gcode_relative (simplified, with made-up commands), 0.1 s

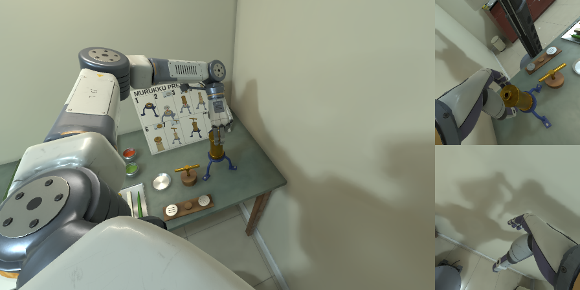R 290 -201 515, 0 0 -100, 87 -50 0, 96, tips 15 -12 123, 21 106 124, 4 106 125, -13 107 122, -28 104 102. L 497 363 197, 1 -1 -100, 61 80 0, 52, tips 15 -13 124, 24 -80 125, 6 -79 126, -10 -42 56, -22 -41 51. Base. Head 39 47. Camera 112 49 685, 53 42 -74, 62 -78 0

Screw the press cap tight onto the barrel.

T2 G91 G1 X-0.3 Y0.5 Z-0.3 A0.1 B0.0 C-12.6 S37.3
